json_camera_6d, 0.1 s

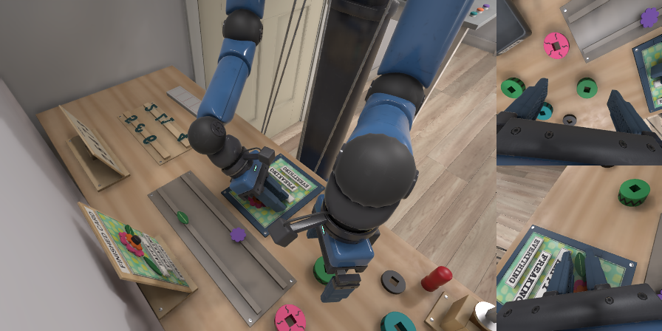R 71 81 642, 68 62 38, -29 71 -65, 22. L 120 155 454, -3 67 74, -6 -74 67, 94. Camera 556, 3 -67 -74
{"right": {"position": [0.071, 0.081, 0.642], "rotation": [0.674, -0.331, -0.661, -0.286, 0.707, -0.646], "gripper": 0.022}, "left": {"position": [0.120, 0.155, 0.454], "rotation": [-0.997, 0.027, -0.067, -0.065, -0.740, 0.669], "gripper": 0.094}}

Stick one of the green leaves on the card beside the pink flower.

{"right": {"position": [0.071, 0.079, 0.641], "rotation": [0.674, -0.330, -0.661, -0.286, 0.708, -0.646], "gripper": 0.033}, "left": {"position": [0.120, 0.155, 0.454], "rotation": [-0.997, 0.027, -0.067, -0.065, -0.740, 0.670], "gripper": 0.094}}
